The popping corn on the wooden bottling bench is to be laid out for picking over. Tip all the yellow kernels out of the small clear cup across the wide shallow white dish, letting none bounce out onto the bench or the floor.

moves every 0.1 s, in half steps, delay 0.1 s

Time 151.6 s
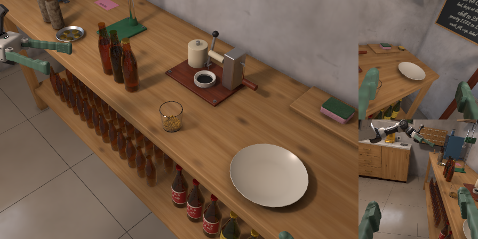C546 R525637300436520574567470567124e547640173 L420638442597516482486476404124e310644392

hold
L507504502501498502500
L519512506501496504500
L538526511505494507500
L560540518506492511500
L572550520509488512500
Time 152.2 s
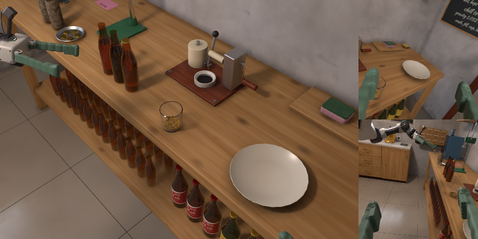C546 R525637300436520574567470567124e547640173 L426642444597520485490478403124e311644393

L577556523509486514500
L577560523509486514500
L574562522509486514500e537512525
L572566522509486512500e544522522
L572566522509488512500e551526522
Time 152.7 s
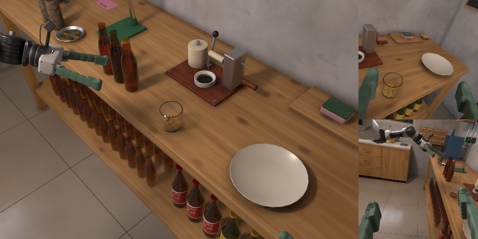C546 R525637300436521574567470567124e547640173 L447658450594533498503485401124e318644400

L572568520507488512500
L569572519507486512500
L567570520509488512500
L567572520509488512500
L565572519507488512500
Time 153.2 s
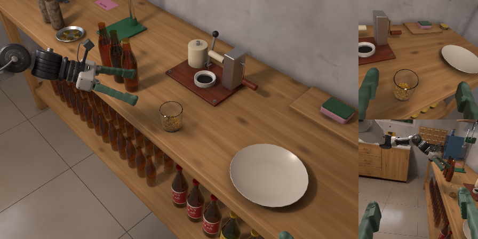C546 R525637300436520574567470567124e547640173 L466677456590543510515493401124e334653405

L561570516507488512500
L550558514506490511500
L533540509505494507500
L517520505
L504508500
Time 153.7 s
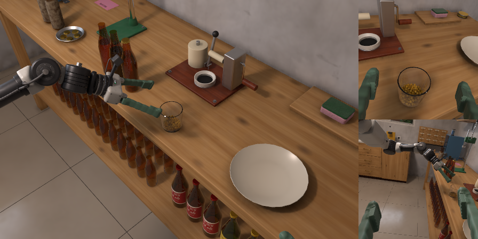C546 R525637300436520574567470567124e547640173 L479692460585549519522500403124e349661406

hold
hold
L501502502500500500482
L506516504
L514532508
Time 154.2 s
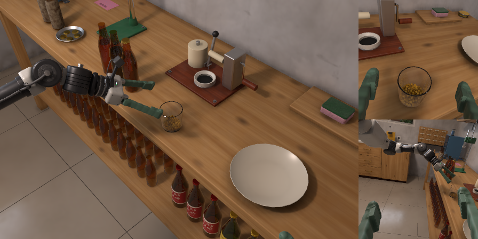C546 R525637300436520574567470567124e547640173 L479693460585549520523500403124e350661406

L525550510e533524490
L533564509e544530486
L537570508
L538564510
L533554509
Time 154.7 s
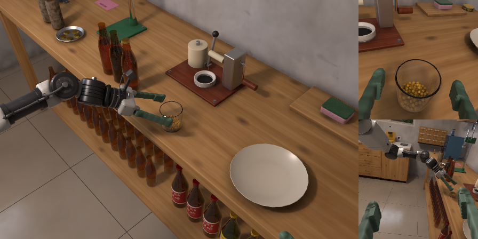C546 R525637300436520574567470567124e547640173 L487709463585549519522500402106e359667403

L527544505501498502466
L518528504
L511516502
L505508502
hold
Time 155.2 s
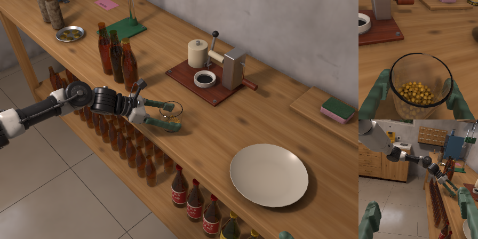C546 R525637300436520574567470567124e547640173 L493718464584550520523500403086e368669403

hold
hold
L500500500500500500497
hold
hold
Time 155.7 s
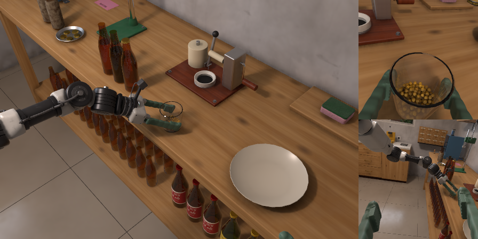C546 R525637300436520574567470567124e547640173 L493718464584550520523500403074e369669402

L500486500
L503470497
L517450483502502499500
L533442462500504500500
L551450447500506500500
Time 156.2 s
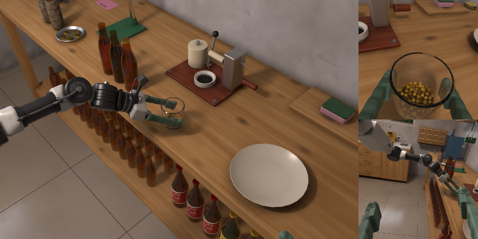C546 R525637300436520574567470567124e547640173 L496710461585550519522500402074e368668403

L562466437500508500500e534510494
L566478431500508500500
L566482431499508498500
L565488429499508498500
L565494427500508500500
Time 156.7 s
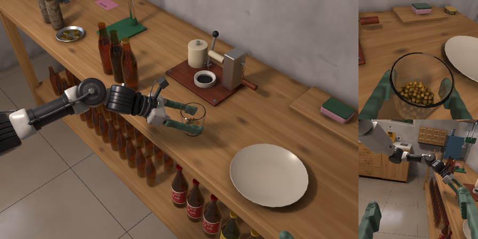C546 R525637300436520574567470567124e547640173 L511703445586550514516500401074e377670402

L565496429497504503500
L567500428491500505500e564508478
L568500430485496510500e575504477
L564502430480490514500e582498478
L560502433477486517500e585492475
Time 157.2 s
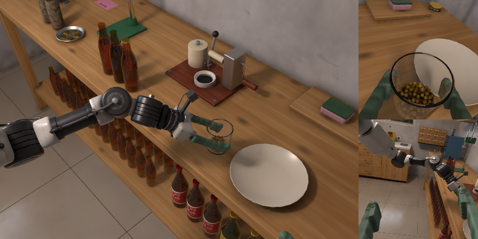C546 R525637300436520574567470567124e547640173 L531702423583555508515492401074e393672397

L559500435475484518500
L557498436474484516500
L556502437474484516500
L554500439473484514500
L553500442473484512500
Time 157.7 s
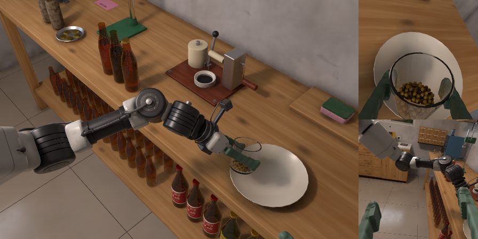C546 R525637300436520574567470567124e547640173 L546703407573568505531474408074e416668390

L540500453478488510500
L527498469486492507500e542486474
L512498487e520496484
L502500495
hold
